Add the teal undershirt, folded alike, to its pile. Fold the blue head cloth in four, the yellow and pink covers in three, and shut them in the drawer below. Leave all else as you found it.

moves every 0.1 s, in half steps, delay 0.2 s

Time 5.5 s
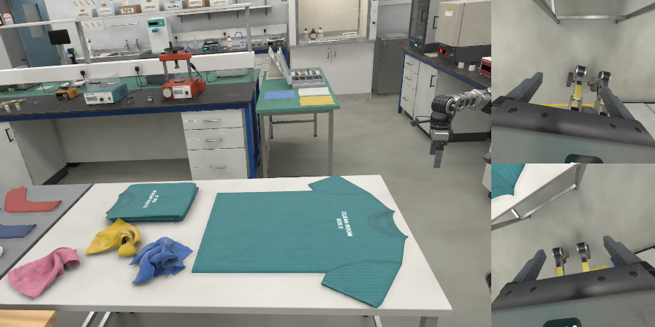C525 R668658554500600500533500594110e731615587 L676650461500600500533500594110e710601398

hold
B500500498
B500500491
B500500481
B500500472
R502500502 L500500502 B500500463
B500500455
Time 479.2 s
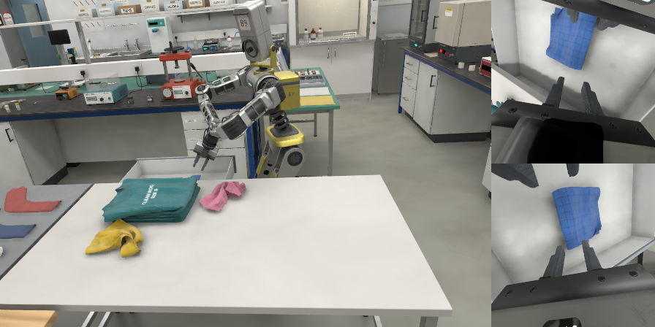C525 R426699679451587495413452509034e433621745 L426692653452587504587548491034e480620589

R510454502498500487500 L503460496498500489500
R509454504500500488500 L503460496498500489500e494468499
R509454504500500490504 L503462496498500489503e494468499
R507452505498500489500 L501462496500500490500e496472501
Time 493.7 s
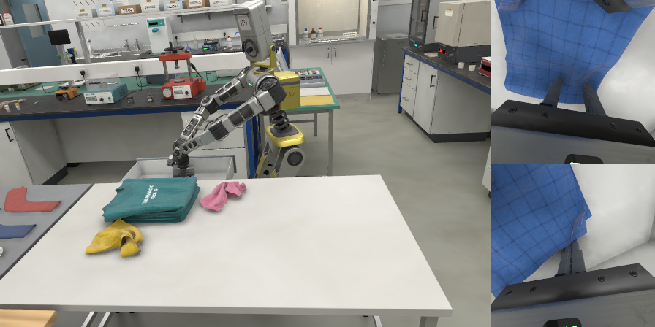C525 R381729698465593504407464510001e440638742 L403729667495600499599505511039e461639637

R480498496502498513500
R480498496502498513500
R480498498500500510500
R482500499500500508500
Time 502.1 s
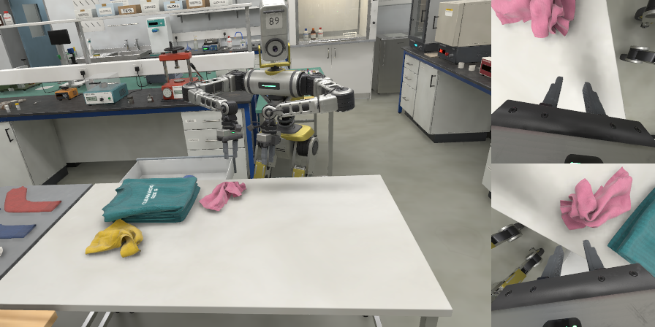C525 R473663606495598480427483434039e428602670 L513664588489598486561518577039e590602589

L502500498 B530501554
R502500498 B534502562
R502500498 L502500500500498500500 B538503569
B541503575
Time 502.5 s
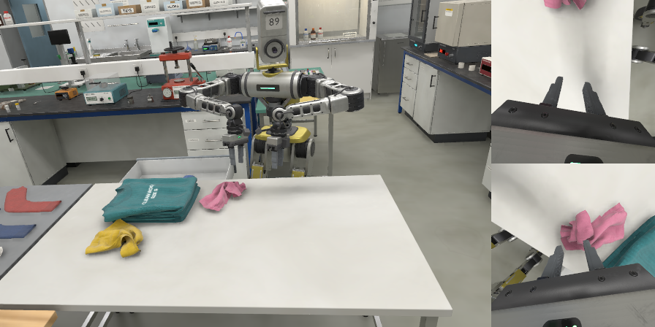C525 R481664590497598480436483425039e428602652 L523664577491598484551518584039e598602588

B543503578
B543503578
B542503575
B539502571
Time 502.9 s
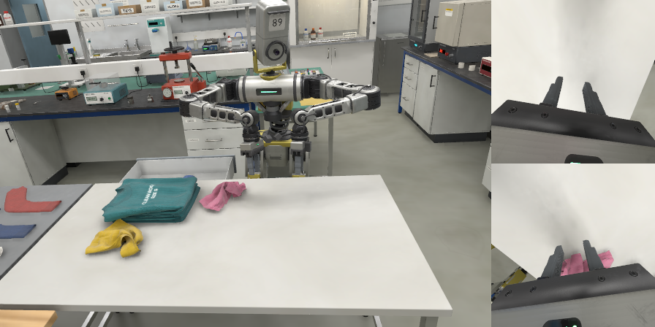C525 R500664564502598480454483413039e435602613 L544664561495598483530518594039e614602589

B536502566
B532502559
L500500500 B527502549
B521501538
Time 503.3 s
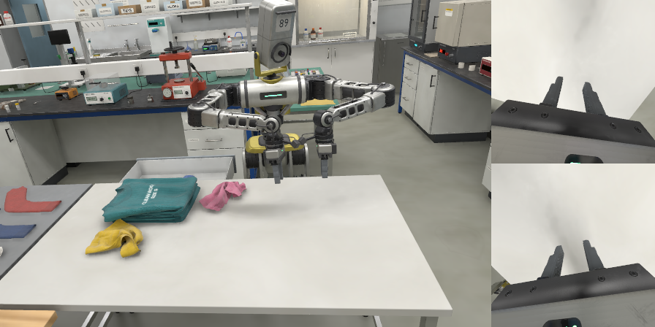C525 R525664542506598481475483405039e452602571 L568664550499598482508518598039e632602594

R498498502 B514500526
B507500513
R496500501 L496498499500502500500
hold
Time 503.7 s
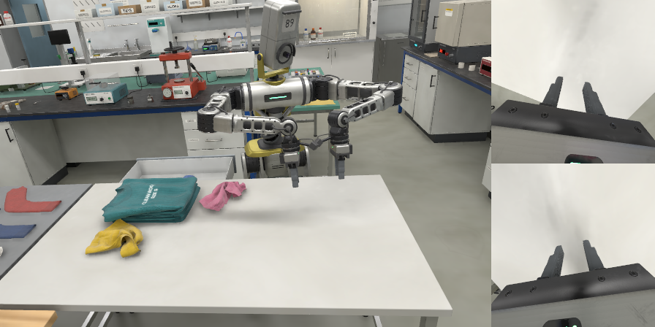C525 R535664536508598482483483403039e460602560 L578665547500598482500518598039e637602596

hold
hold
R496500499
R480496498500506498500
